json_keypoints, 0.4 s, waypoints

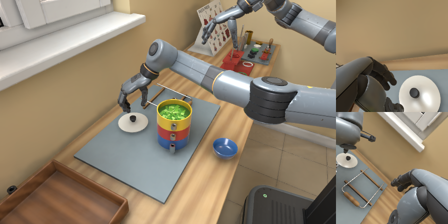R 548 -109 304, 0 0 -100, 100 0 0, 96, tips 17 -13 122, 29 106 124, 6 107 125, -18 107 121. L 782 156 128, -4 -3 -100, -85 -53 5, 39, tips 17 -19 124, 26 -74 125, 6 -74 125, -15 -75 121. Camera 451 732 619, 26 -74 -63, -94 -35 3
{"right": {"points": [548.4, -109.5, 424.3, 490.3, -109.5, 304.4, 606.3, -109.5, 304.3], "thumb": [16.8, -12.7, 121.9], "index": [29.1, 105.9, 123.5], "middle": [5.6, 107.0, 124.6], "ring": [-18.0, 106.8, 121.1]}, "left": {"points": [787.7, 159.3, 247.8, 757.5, 140.4, 129.6, 807.1, 171.3, 126.5], "thumb": [16.7, -19.2, 123.9], "index": [26.0, -74.2, 124.5], "middle": [5.6, -74.3, 124.7], "ring": [-15.1, -74.6, 120.7]}}

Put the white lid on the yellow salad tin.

{"right": {"points": [548.3, -109.7, 424.0, 490.2, -109.7, 304.0, 606.2, -109.6, 304.0]}, "left": {"points": [808.7, 142.0, 190.0, 782.2, 128.6, 70.2, 833.8, 155.7, 69.9], "thumb": [16.8, -19.0, 123.9], "index": [26.1, -74.3, 124.5], "ring": [-15.3, -74.6, 121.1]}}
